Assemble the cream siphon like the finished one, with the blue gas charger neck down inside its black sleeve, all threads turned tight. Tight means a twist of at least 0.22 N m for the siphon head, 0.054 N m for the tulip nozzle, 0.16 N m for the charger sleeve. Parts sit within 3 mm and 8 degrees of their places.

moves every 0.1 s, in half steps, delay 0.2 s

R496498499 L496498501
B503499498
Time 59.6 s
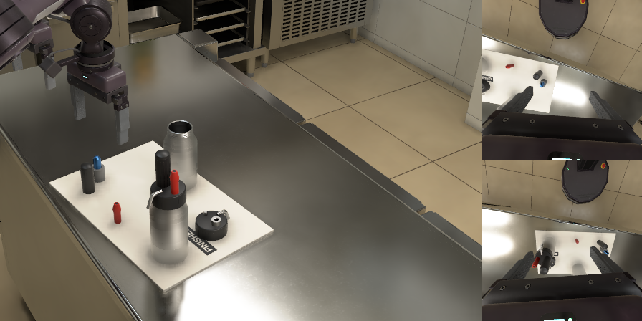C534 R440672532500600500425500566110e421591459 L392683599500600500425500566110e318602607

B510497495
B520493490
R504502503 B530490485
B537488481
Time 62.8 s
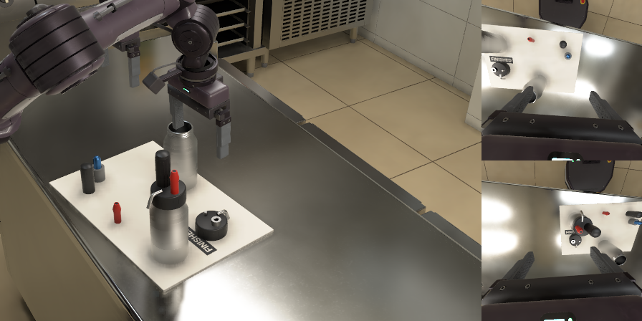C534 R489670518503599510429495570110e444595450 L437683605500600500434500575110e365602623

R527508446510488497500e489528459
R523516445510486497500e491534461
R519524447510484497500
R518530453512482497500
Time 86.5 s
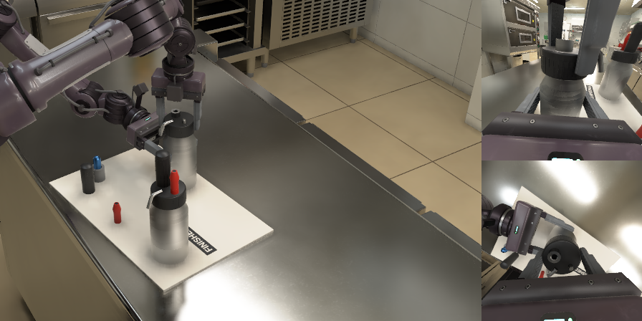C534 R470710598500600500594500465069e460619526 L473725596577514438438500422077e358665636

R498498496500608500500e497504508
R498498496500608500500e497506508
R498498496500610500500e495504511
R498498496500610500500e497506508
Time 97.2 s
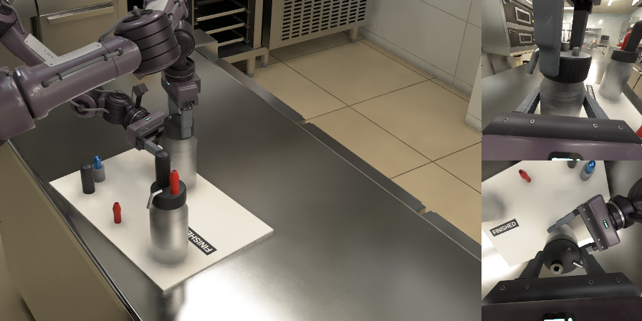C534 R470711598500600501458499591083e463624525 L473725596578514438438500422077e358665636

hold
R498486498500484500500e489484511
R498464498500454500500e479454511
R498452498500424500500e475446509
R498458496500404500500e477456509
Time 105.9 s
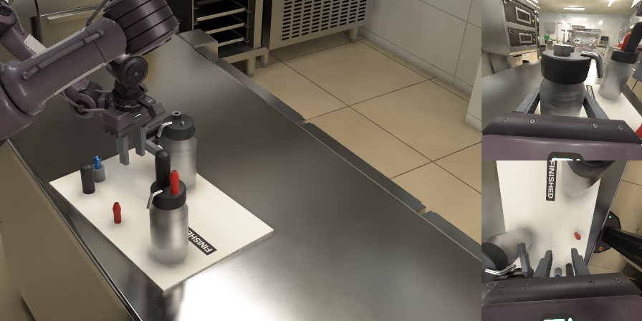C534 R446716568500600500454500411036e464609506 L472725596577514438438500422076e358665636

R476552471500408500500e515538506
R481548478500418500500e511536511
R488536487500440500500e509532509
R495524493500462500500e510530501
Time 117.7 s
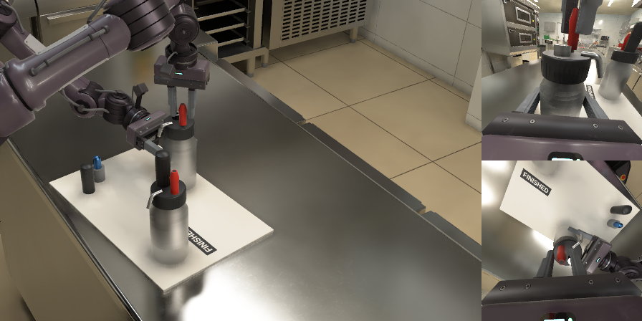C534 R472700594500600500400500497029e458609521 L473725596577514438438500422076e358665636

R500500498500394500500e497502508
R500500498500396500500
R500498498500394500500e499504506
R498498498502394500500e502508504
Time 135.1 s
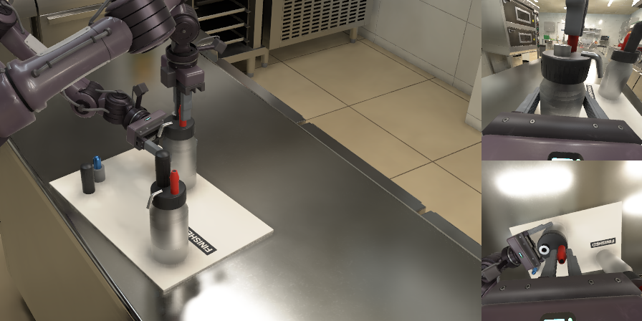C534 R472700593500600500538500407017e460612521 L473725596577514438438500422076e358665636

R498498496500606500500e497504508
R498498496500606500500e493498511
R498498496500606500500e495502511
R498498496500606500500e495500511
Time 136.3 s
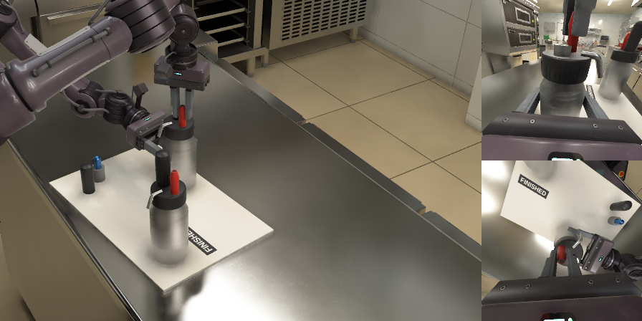C534 R473700593500600500415500552017e460612521 L473725596577514438438500422076e358665636

R498500496500562502500
hold
hold
hold
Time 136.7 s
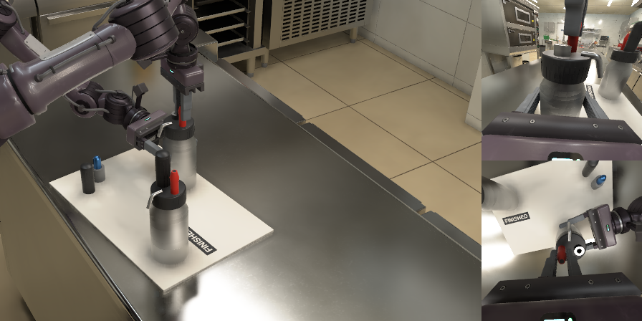C534 R473700593500600500449500586018e462616521 L473725596577514438437500422076e358665636

R500498498
R500498498500492500500
R498498498500458500500e489486509
R498498498500418500500
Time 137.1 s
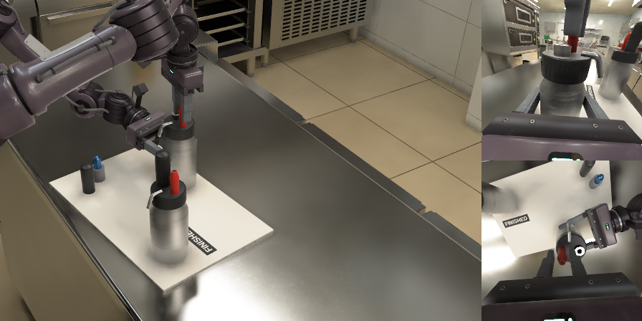C534 R473700593500600500448500585028e462616521 L473725596578514438438500422076e358665636

R498498498500400498500
R500500498500398498500
R500500498500398500500e485480510
R498498498500398500500
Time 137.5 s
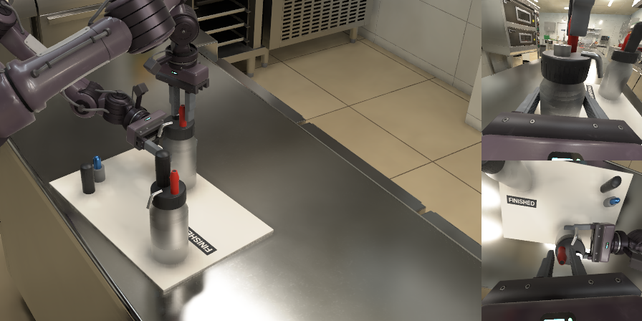C534 R472700593500600500408500540028e460611521 L473725596578514438438500422076e358665636

R498498496500398500500
R498498498500398500500e491494507
R500498498500398500500e499506506
R498498498500398500500e503510506
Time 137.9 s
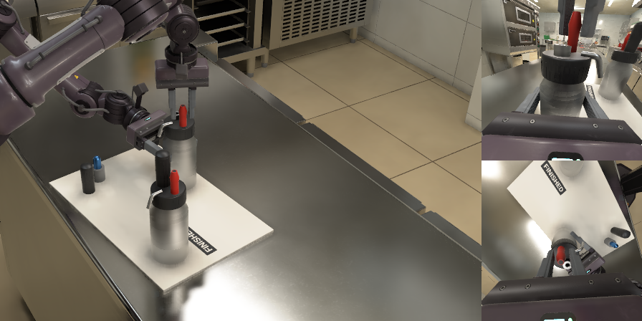C534 R472700593500600500406500465028e457607522 L473725596578514438438500422076e358665636

R499500496500398500500
R499500496500398500500e497502506
R498498498500396500500e501510506
R498498498500396500500
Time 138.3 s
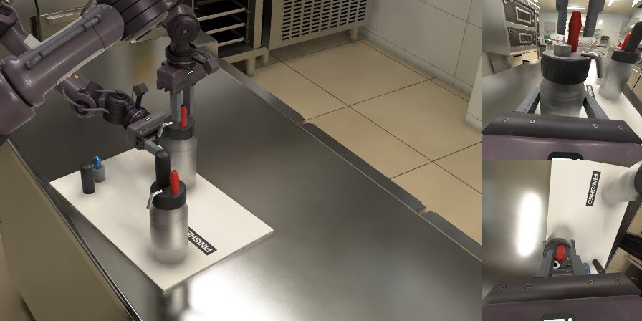C534 R473700593500600500458500409028e457607522 L473725596578514438438500422076e358665636

R500498498500398500500e499504506
R498498498500398500500
R498500498500398500500e499506506
R498498498500396500500e503510506
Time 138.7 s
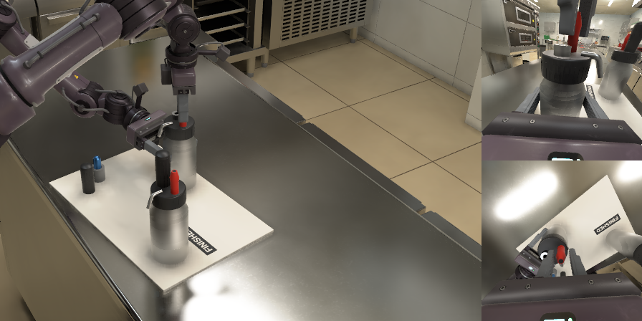C534 R472700593500600500534500406028e457607522 L473725596578514438438500422076e358665636

R499500496500398500500
R499500496500398500500e499504506
R498498498500398500500e501508506
R498498498500398500500e499506506
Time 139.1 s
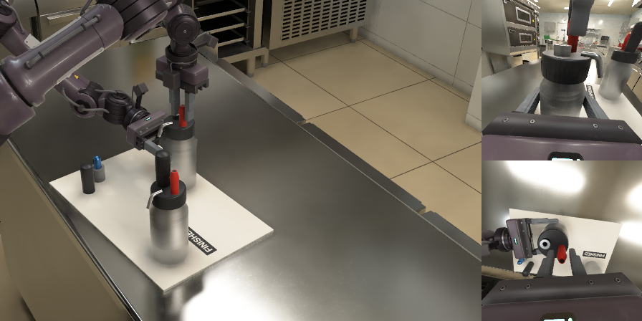C534 R473700593500600500590500457028e457607522 L473725596578514438438500422076e358665636

R500498498500398500500e499504506
R498500498500404500500
R498500498500440500500e497502506
hold
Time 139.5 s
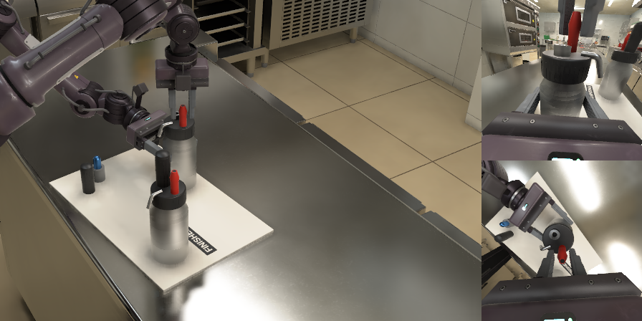C534 R473700593500600500595500533028e457607522 L473725596577514438438500422076e358665636

hold
R500498498500500500485
hold
hold
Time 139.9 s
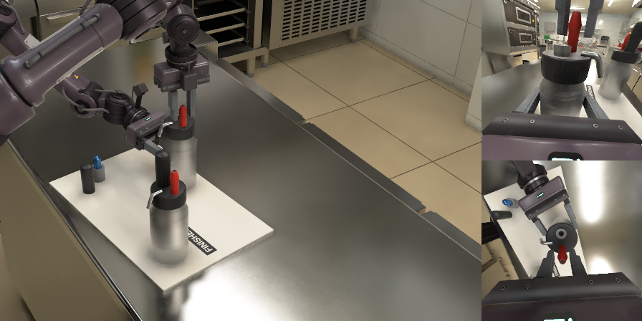C534 R472700593500600500587500549028e457607522 L473725596578514438438500422076e358665636

hold
hold
hold
R496498497500508500500
R496498497500544500500
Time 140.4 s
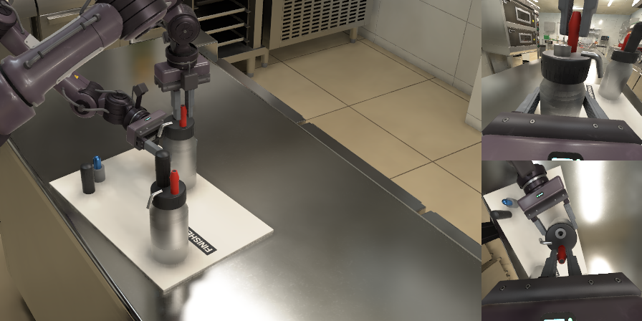C534 R473700593500600500587500549017e457607522 L473725596577514438438500422076e358665636

R498500496500582502500
R498500496500602502500
R498500496500606500500
R498498496500604500500e505516505
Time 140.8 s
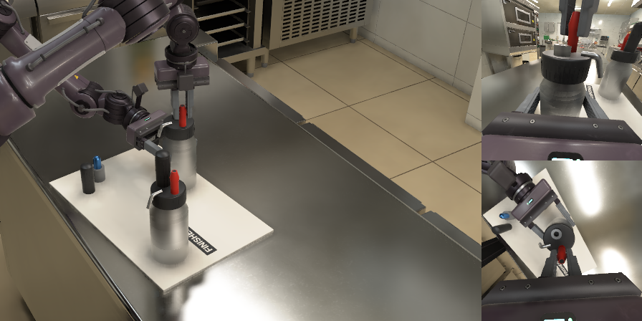C534 R473700593500600500600500509017e459611521 L473725596577514438438500422076e358665636

R498500498500604500500e501508506
R498498498500604500500e497502508
R498498496500604500500e497502506
R498498496500604500500e497502506
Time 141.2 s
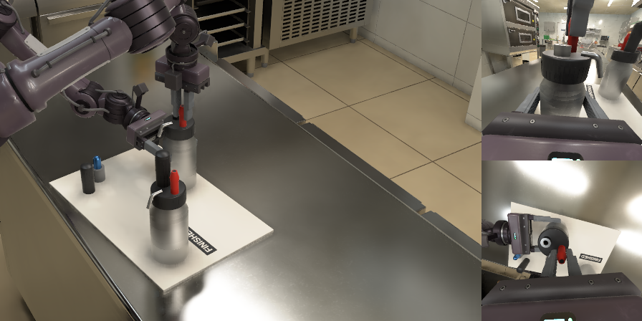C534 R472700593500600500576500435017e460612521 L473725596577514438438500422076e358665636

R498498496500604500500
R498500496500604500500e499506508
R499500496500604500500e495498509
R498500496500604500500e495500511
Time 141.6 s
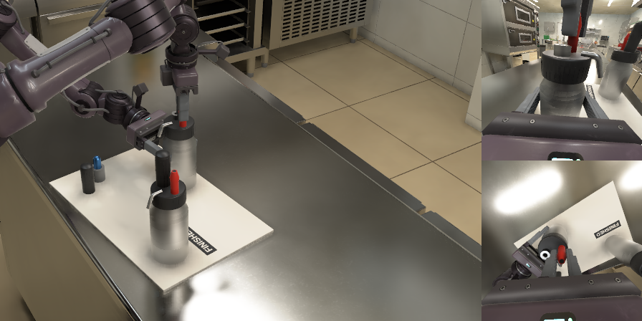C534 R472700593500600500507500400017e461613521 L473725596577514438438500422076e358665636

R498500496498604500500e495502511
R499500496498604500500e495504511
R499500496500606500500e497504508
R498498496500606500500e499508508
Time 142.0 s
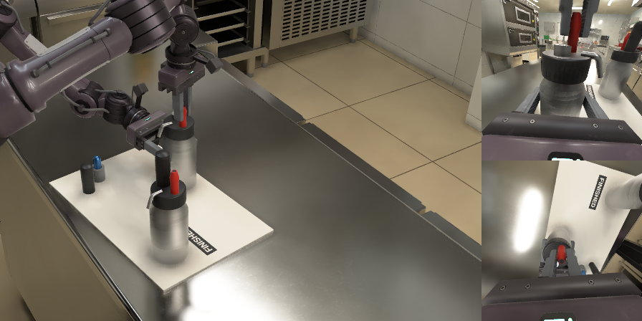C534 R472700594500600500434500425017e460612521 L473725596577514438438500422076e358665636

R498500496500604500500e499506508
R498500496500604500500e497502510
R498500496500604500500e497502508
R498500496500604500500e495500509
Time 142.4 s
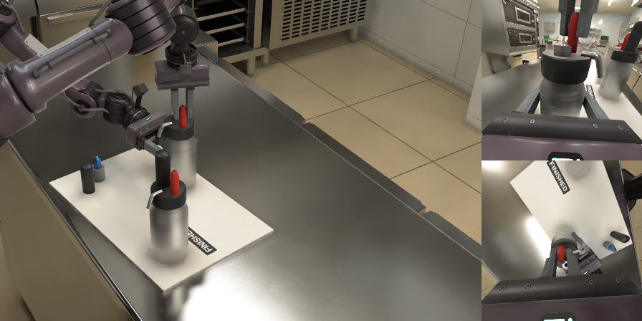C534 R473700594500600500400500494017e461613521 L473725596577514438438500422076e358665636

R498500496500604500500
R498500496500604500500
R498500496500598502500e503514508
R500498498500562502500
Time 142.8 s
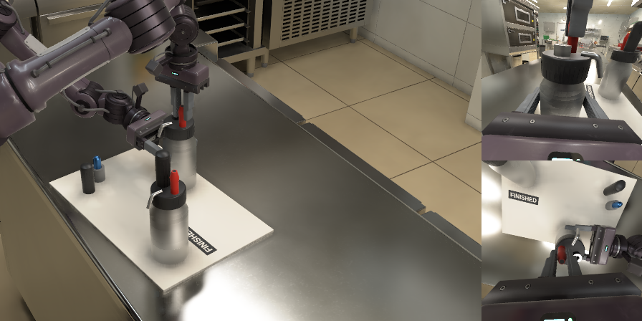C534 R472701593501600500432500574018e462615521 L473725596577514438437500422076e359665636

R500498498500524500500
hold
hold
R500498498500500500511
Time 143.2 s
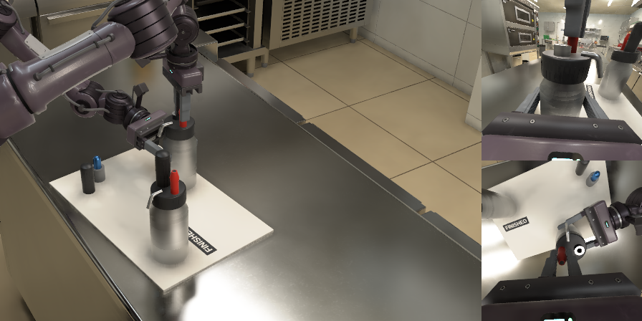C534 R472701593500600500455500589017e462615521 L473725596577514438437500422076e359665636

hold
hold
hold
hold
hold
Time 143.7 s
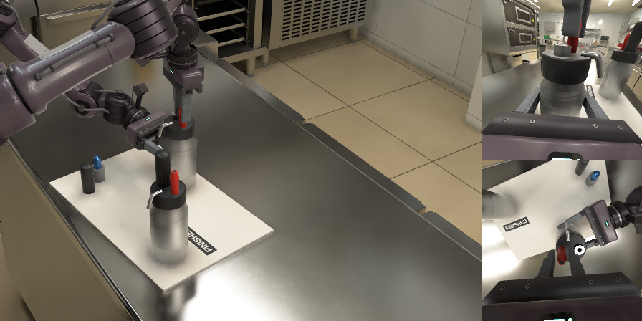C534 R473701593500600500455500589028e461615521 L473725596578514438438500422076e358665636

R498480496
R496460499500496500500e484472504
R492446499500476500500e474454505
R482444500500450498500e472456506
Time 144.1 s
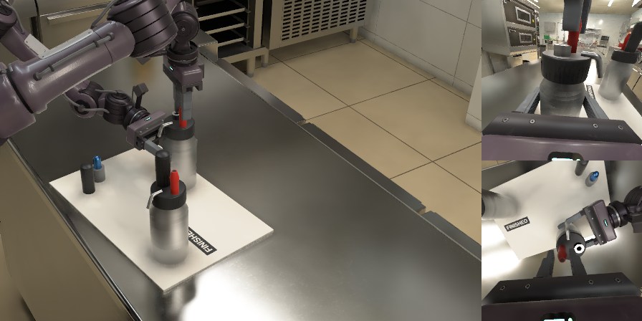C534 R472696593500600500454500589028e460612521 L473725596577514438438500422076e358665636

R464464503500426500500e476466505
R446490503500410500505e479476509
R438510504500404500500e483484510
R436522506500402500500e484490516
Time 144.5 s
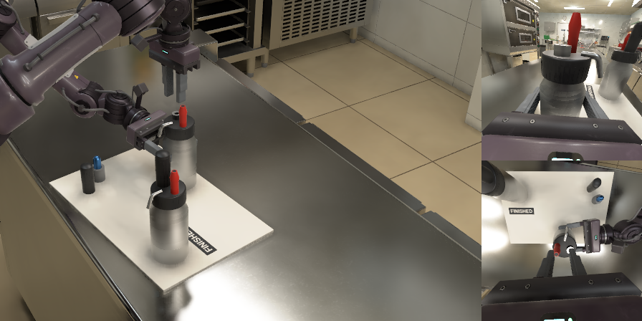C534 R465689594500600500416500554028e455603520 L473725596577514438438500422076e358665636

R438530506500400500500e482492518
R440534506500398500500e482494520
R444534505500398500500e481494523
R444538503500400500500e479496527
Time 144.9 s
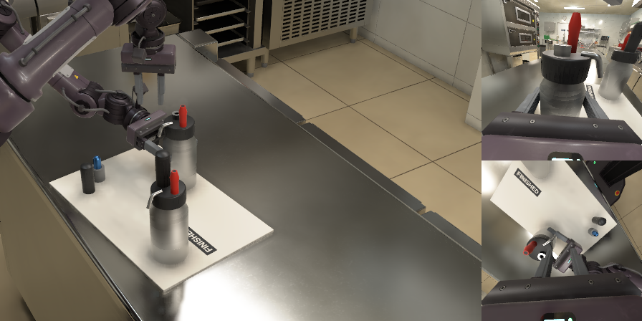C534 R452695596500600500402500481033e452600523 L473725596577514438438500422076e358665636

R444540503500400500500e477498529
R446540505500400500500e475500529
R448542505500400502500e474502532
R452544504500400502500e470502534
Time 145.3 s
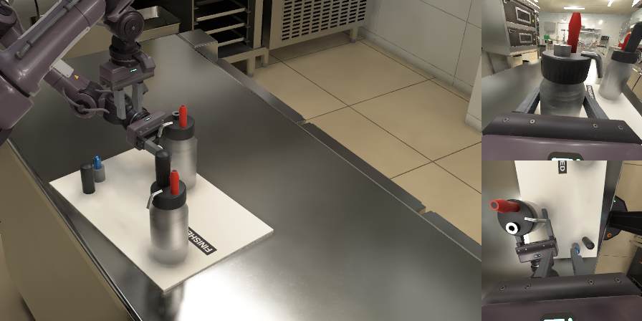C534 R438705597500600500451500413033e447599529 L473725596577514438438500422076e359665636

R452546504502400500500e478512535
R454546504502400500500e484520534
R456550502500400500500e490530534
R460552501500400500500e496538533
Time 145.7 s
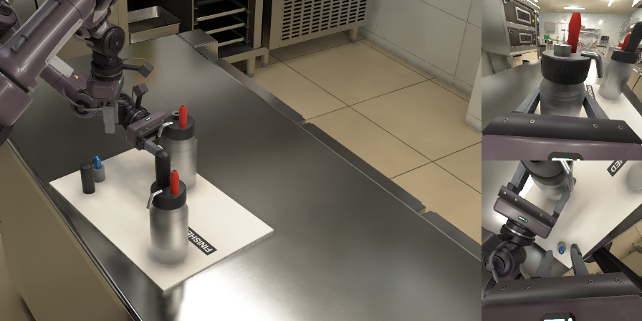C534 R429714599500600500516500401033e441601536 L473725596577514438438500422076e359665636

R466550502500408500500e507546527
R476544501502420500500e511548523
R486534498500442500500e510538515
R494522497500464500500
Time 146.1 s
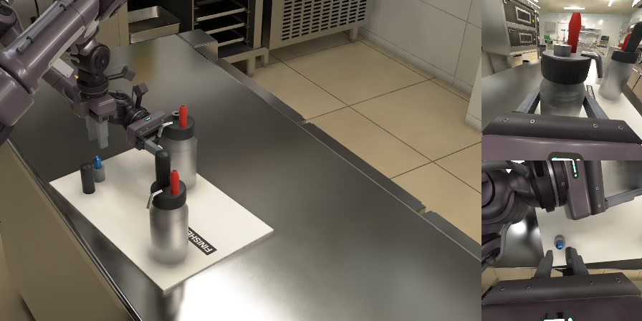C534 R422726599500600500575500434033e442609542 L473725596578514438438500422076e359665636

R498510498500482500500
hold
hold
hold
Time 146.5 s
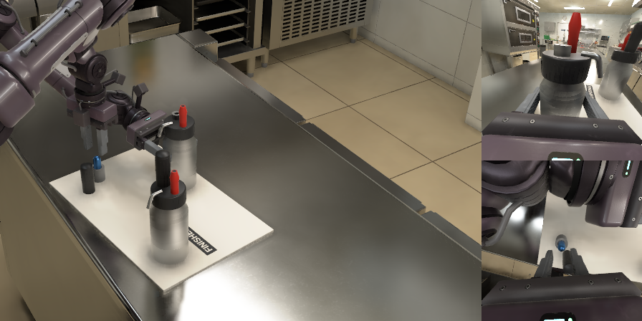C534 R421729599500600499586500448033e442612543 L473725596578514438438500422076e359665636

hold
hold
R502498498
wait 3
R500510498
R500522498e511528507
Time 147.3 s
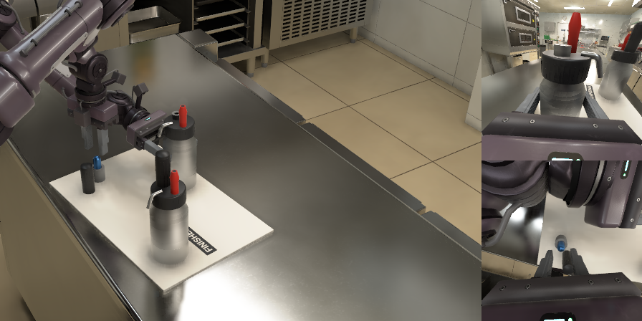C534 R422729599500600499585500448033e442612543 L473725596578514438438500422076e359665636

R498534498e515542508
R498540500e509542511
R500534500e507538509
R500522498502500500500
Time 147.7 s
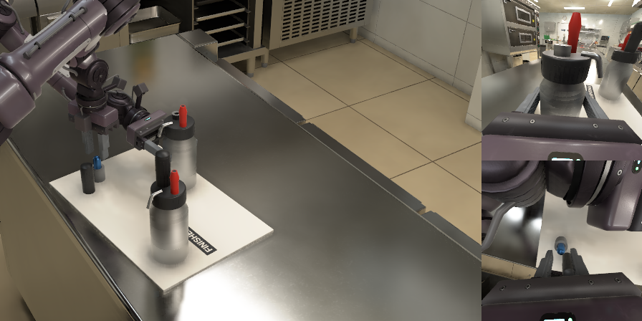C534 R422734600500600499585500448033e444619545 L473725596578514438438500422076e358665636

R498510498
hold
hold
R500498498500500500466
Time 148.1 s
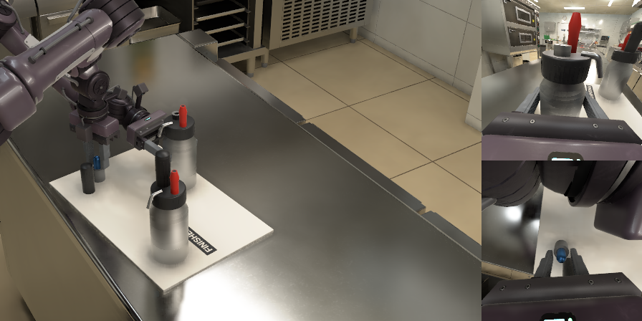C534 R422739600500600500585500448033e445622545 L473725596578514438438500422076e359665636

hold
hold
hold
hold
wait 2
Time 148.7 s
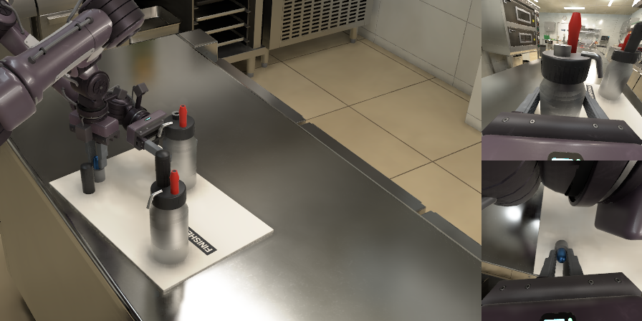C534 R422739600500600500585500448017e445622545 L473725596578514438438500422076e359665636

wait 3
R500480498
R500456498500498500500
R502426498500492500500
R508406497500484500500
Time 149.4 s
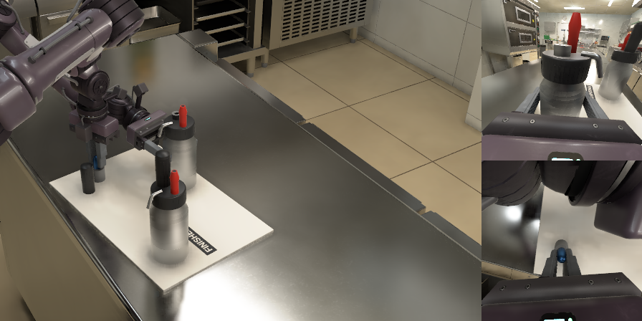C534 R422736600500600500585500448016e445619544 L473725596577514438438500422076e359665636

R520396499500478500500
R532396498498472500500
R546402498498470500500
R557408501500472500500e489448463
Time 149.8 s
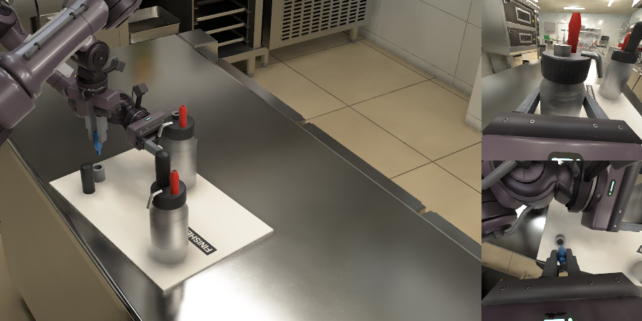C534 R425716600500600500592500460016e445605536 L473725596577514438438500422076e359665636

R569416501500472502500e488454467
R579424500500470500500
R587434499500470500500
R591444501500472500500e501496492
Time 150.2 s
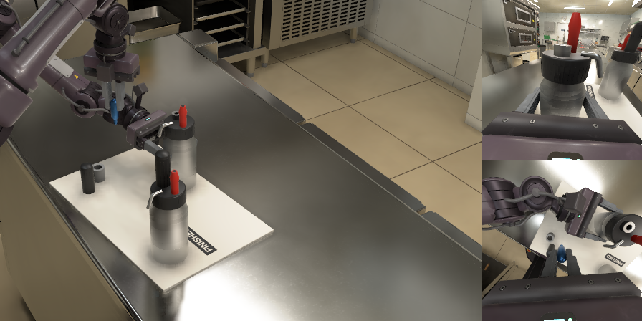C534 R439696600500600500598500482016e443594528 L473725596578514438438500422076e359665636

R595458502500472500500e515518504
R595476500500472498500e520530514
R575500501500478498500e518532518
R546518498500484500500e516532518
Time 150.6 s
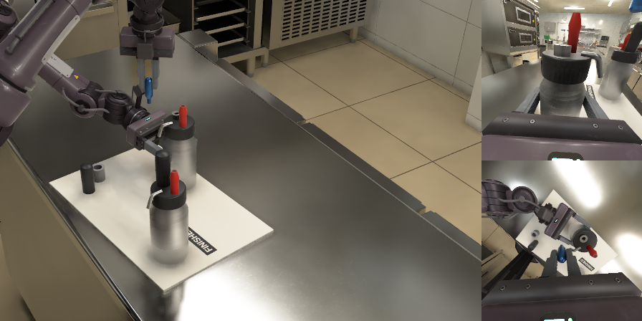C534 R459685601499600500600501503016e445596527 L473725596578514438438500422076e358665636

R522522497500490500500e514528514
R508518497500494498500e509522511
R500510498
hold
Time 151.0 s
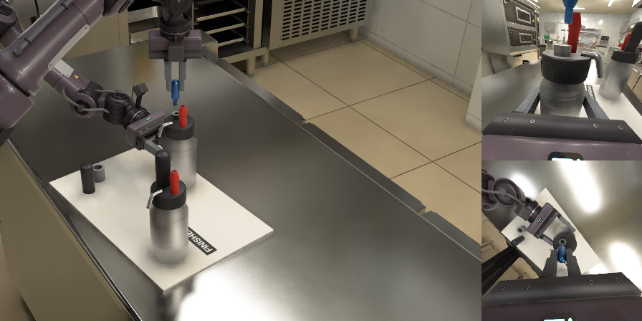C534 R469689601499600500599501514016e448601528 L473725596578514438438500422076e358665636

hold
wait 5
R498504498
R496510501502500500500e509518507
R496514501e513524506
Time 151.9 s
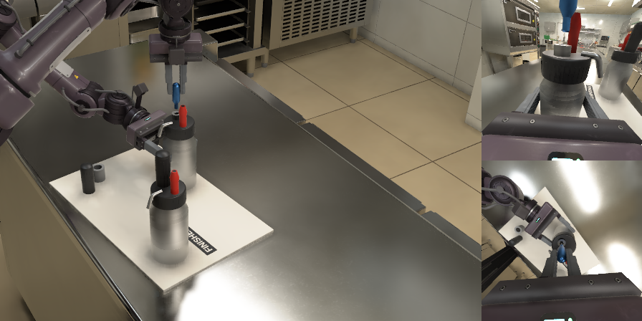C534 R468690601500600500599500515016e449601528 L473725596578514438438500422076e358665636

R500514498e509522507
R499512496
R498512496
R498514498
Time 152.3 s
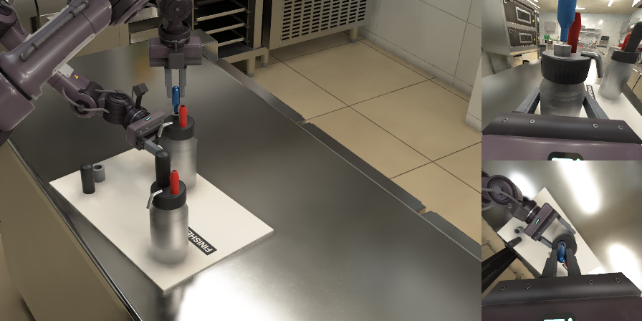C534 R468693602500600500599500515016e451604528 L473725596578514438438500422076e358665636

R498514498
R498510496
R498508496
hold
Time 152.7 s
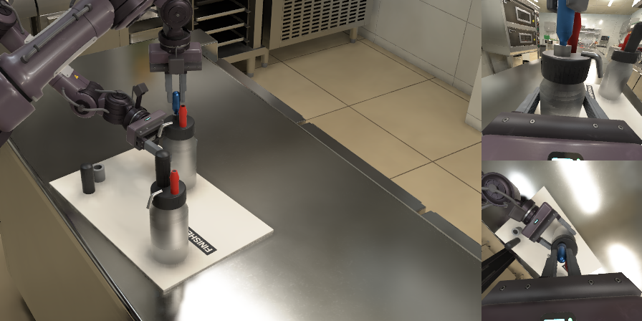C534 R468696602500600500599500515016e452606529 L473725596578514438438500422076e358665636

hold
R498504498500500502512
R498502498
hold
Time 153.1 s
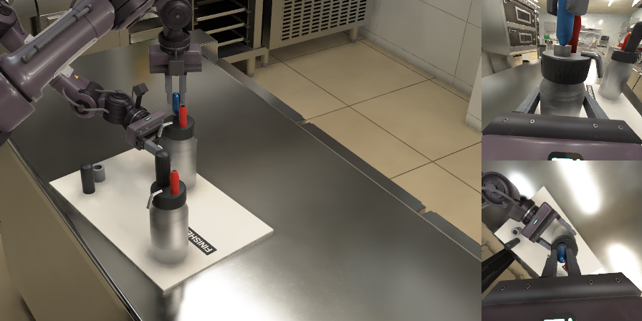C534 R468696602500600501599500515016e452606529 L473725596577514438438500422076e358665636

hold
hold
hold
hold
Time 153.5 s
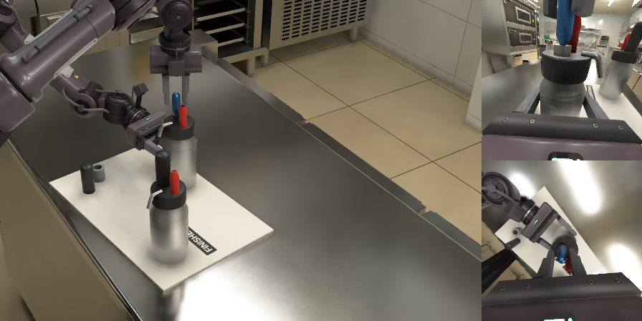C534 R468696602500600501599500515028e452606529 L473725596577514438438500422076e358665636

hold
R499478496
R498458496500498500500
R489444495500490500500
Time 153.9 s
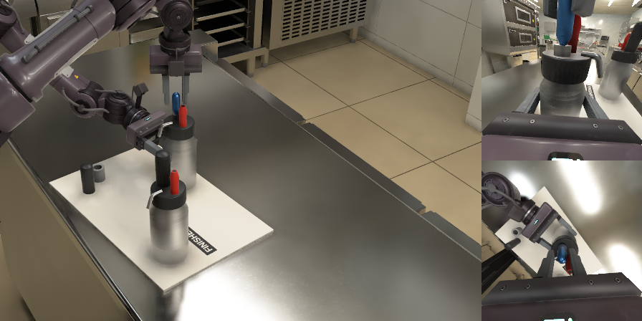C534 R468695602500600501599500515028e452605528 L473725596577514438438500422076e358665636

R477440491500480498500
R451458482500470500500
R424484475498462500518
R408512471498456500500
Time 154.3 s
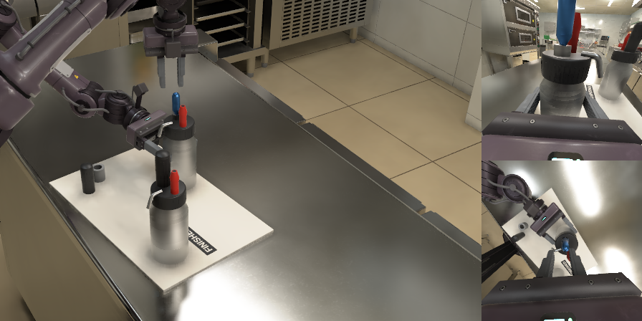C534 R463684600500600501596500529028e449598525 L473725596577514438438500422076e358665636

R403532468500452500500
R405548468500450500500
R408558471500450500500
R414568475500450502500
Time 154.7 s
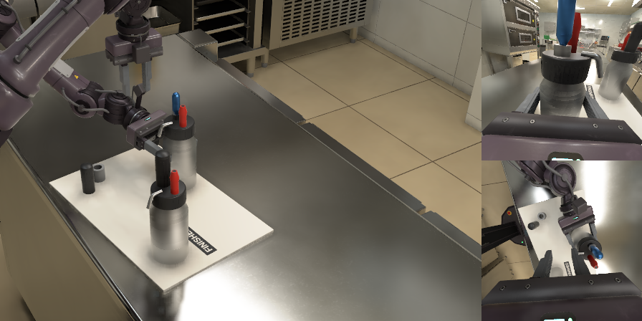C534 R442690594500600500579500561046e449596521 L473725596577514438438500422076e358665636

R420576476500450502500
R431584479500450500500
R441590481500450500500e490530546
R458590485500454500500e490532546
